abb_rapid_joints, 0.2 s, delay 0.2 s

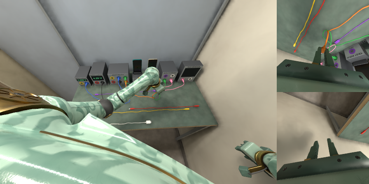R joints -13 33 8 130 58 -114 78, 341 -393 145, 36 -19 -91, 46 89 0, 30. L joints 29 8 -30 92 54 -103 31, 513 79 126, 34 -24 -91, 57 82 -1, 12. Torso joints 429. Base. Head 27 54. Camera 103 33 656, 52 26 -81, 45 -89 0
T_ROB_R: MoveAbsJ [-13.3,33.2,7.9,130.4,57.6,-113.6,78.0], vmax, fine, tool0;
T_ROB_R: g_MoveTo 29.8;
T_ROB_L: MoveAbsJ [29.5,8.2,-30.3,92.0,54.2,-103.2,30.6], vmax, fine, tool0;
T_ROB_L: g_MoveTo 11.8;
Set_torso [429.4];
Set_base [0.0,0.0,0.0];
Set_head [27.0,54.5];

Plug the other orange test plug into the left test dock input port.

T_ROB_L: MoveAbsJ [27.4,9.2,-25.5,93.4,48.3,-105.2,43.4], vmax, fine, tool0;
T_ROB_L: g_MoveTo 0.2;
Set_head [26.8,54.5];
